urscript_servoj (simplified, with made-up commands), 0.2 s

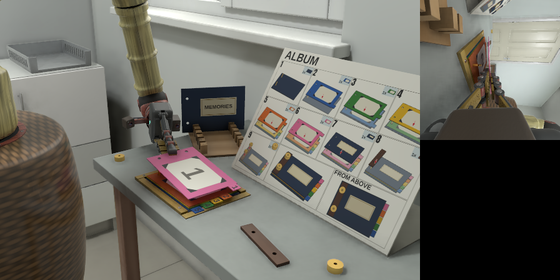R joints -24 52 35 78 139 -94 -103, 426 -25 51, -41 -90 -13, 0 -15 99, 1. Torso joints 199. Base. Camera -108 -814 452, 59 72 -37, 77 -63 0
servoj([-0.4153, 0.9094, 0.6029, 1.3603, 2.4197, -1.6337, -1.8046])
rq_move(253)
set_torso([0.199])
set_base([0.000, 0.000, 0.0000])

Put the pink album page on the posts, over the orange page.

servoj([-0.4166, 0.9383, 0.6040, 1.3414, 2.4201, -1.6215, -1.7965])
rq_move(255)
